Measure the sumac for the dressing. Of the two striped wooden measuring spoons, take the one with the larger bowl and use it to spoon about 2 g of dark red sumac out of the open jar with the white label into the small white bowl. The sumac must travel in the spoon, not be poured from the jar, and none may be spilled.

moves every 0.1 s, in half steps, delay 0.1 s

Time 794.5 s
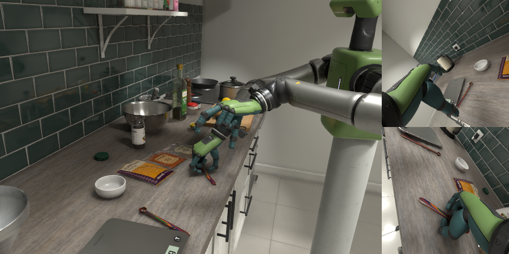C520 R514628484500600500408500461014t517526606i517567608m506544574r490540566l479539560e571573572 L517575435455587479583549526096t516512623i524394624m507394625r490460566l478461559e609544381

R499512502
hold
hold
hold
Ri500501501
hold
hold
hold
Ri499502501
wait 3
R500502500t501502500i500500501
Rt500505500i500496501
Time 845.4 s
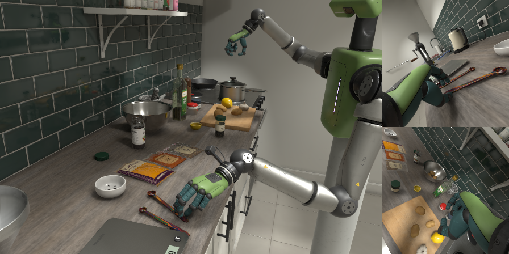C520 R556546637500600500401500487013t517527606i518567607m506543574r490540566l479539559e647544662 L498624420450583474554553565025t515473624i524433625m507433625r490460566l478461559e616629445

L505492503
L510482503
L515468507t499500500
L515452502t500503500i499494500m500495500
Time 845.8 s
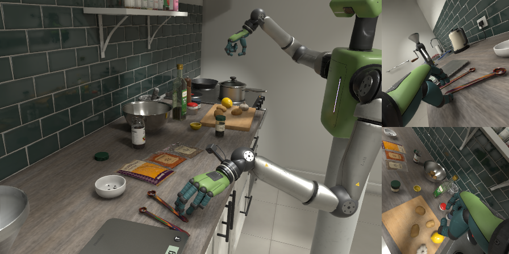C520 R556546637500600500401500487013t517527606i518567607m506543574r490540566l479539559e647544662 L499622420450583474554553565029t515477625i524433625m507433625r490460566l478461559e616629445

L513434489t500508500i499489500m500489500
L510420471t500513500i500484500m500484500
L511412455t500516500i500483500m500483500e468478457
L510408445
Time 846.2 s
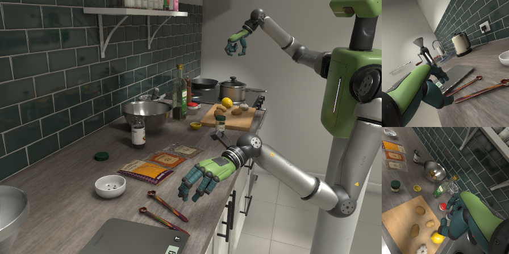C520 R556546637500600500401500487013t517527606i518567607m506543574r490540566l479539559e647544662 L502611419450583474554553565041t515482625i523426626m507425625r490460566l478461559e613627443

L508412441
L507426450
L506448464i500499500
L505468477
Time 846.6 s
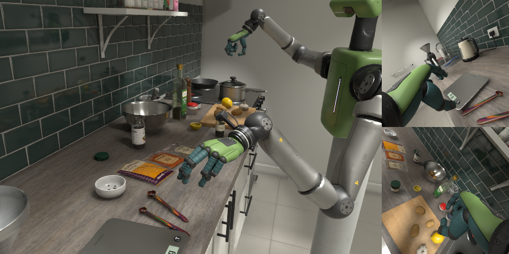C520 R556546637500600500401500487013t517527606i518567607m506543574r490540566l479539559e647544662 L504591407450583474554553565069t515495625i524411626m507411625r490460566l478461559e605621433

L502486489
hold
hold
hold
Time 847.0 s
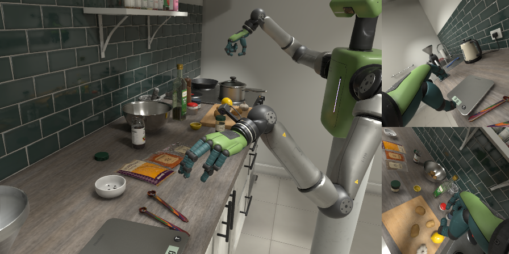C520 R556546637500600500401500487013t517527606i518567607m506543574r490540566l479539559e647544662 L505586404450583474554553565070t515496625i524411626m507411625r490460566l478461559e603619431

hold
hold
hold
hold
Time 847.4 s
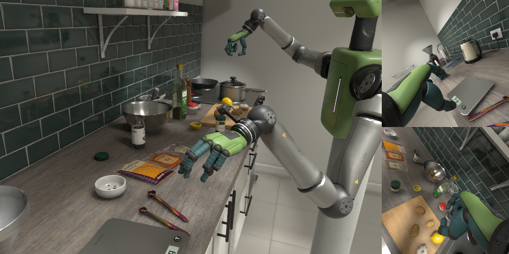C520 R556546637500600500401500487013t517527606i518567607m506543574r490540566l479539559e647544662 L505586404450583474554553565070t515496625i524411626m507411625r490460566l478461559e603619431

hold
hold
hold
hold
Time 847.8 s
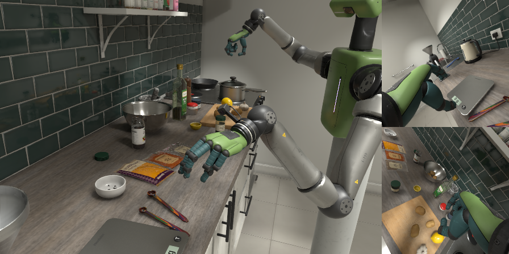C520 R556546637500600500401500487013t517527606i518567607m506543574r490540566l479539559e647544662 L505586404450583474554553565070t515496625i524411626m507411625r490460566l478461559e603619431

done
